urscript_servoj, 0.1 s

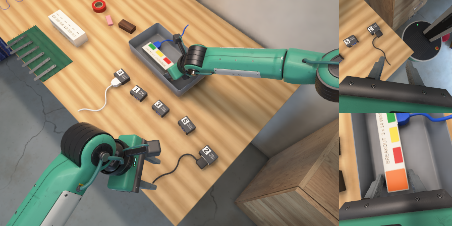R joints 96 39 -123 69 -93 38 37, 815 -358 20, 51 2 -86, 1 -100 -2, 58. L joints 93 20 -84 90 -60 85 -68, 525 -39 218, -37 -34 -87, -67 74 -1, 50. Torso joints 574. Camera 427 7 799, 30 -28 -91, -65 -76 2
servoj([1.6707, 0.6741, -2.1450, 1.1979, -1.6233, 0.6594, 0.6479]) # right
rq_move(121) # right
servoj([1.6188, 0.3535, -1.4625, 1.5698, -1.0511, 1.4879, -1.1811]) # left
rq_move(140) # left
set_torso([0.574])

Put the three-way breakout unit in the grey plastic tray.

servoj([1.6883, 0.6869, -2.1420, 1.2186, -1.6229, 0.6739, 0.6496]) # right
servoj([1.6190, 0.3535, -1.4625, 1.5710, -1.0512, 1.4875, -1.1804]) # left
